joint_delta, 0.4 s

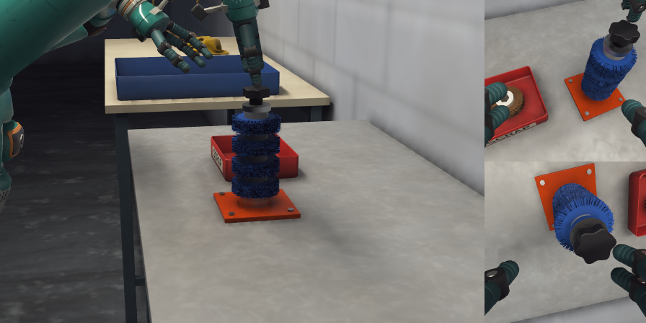R joints 154 62 -102 85 -64 84 156, 578 -139 268, 23 4 -97, 24 97 10, 85, tips 0 -52 146, 12 51 147, -12 50 147. L joints 113 68 -48 130 -109 80 -30, 512 54 258, 65 -39 -65, -51 -86 0, 104, tips 0 61 146, 12 -60 147, -12 -60 147. Torso joints 362. Base. Camera 222 -1274 464, 27 92 -29, 96 -28 0

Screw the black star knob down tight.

R505661539745334421576501t500500500i500500500m500500500 L500499500500500501500501t500500500i500500500m500500500 B500500500
